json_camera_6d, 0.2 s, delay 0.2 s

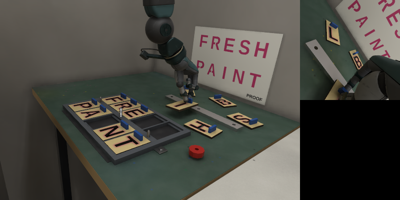R 121 -8 693, 9 98 19, 76 -19 62, 0, tips 15 37 124, 17 55 125, 6 45 63. Base. Camera 285, 5 -93 -36
{"arm": {"position": [0.121, -0.008, 0.693], "rotation": [-0.638, -0.091, 0.764, 0.764, -0.193, 0.615], "gripper": 0.000, "thumb": [0.015, 0.037, 0.124], "index": [0.017, 0.055, 0.125], "middle": [0.006, 0.045, 0.063]}, "base": [0.000, 0.000, 0.000]}

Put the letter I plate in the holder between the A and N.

{"arm": {"position": [0.117, -0.009, 0.691], "rotation": [-0.638, -0.093, 0.764, 0.764, -0.193, 0.615], "gripper": 0.000, "thumb": [0.017, 0.046, 0.121], "index": [0.018, 0.047, 0.122], "middle": [0.006, 0.045, 0.063]}, "base": [0.000, 0.000, 0.000]}
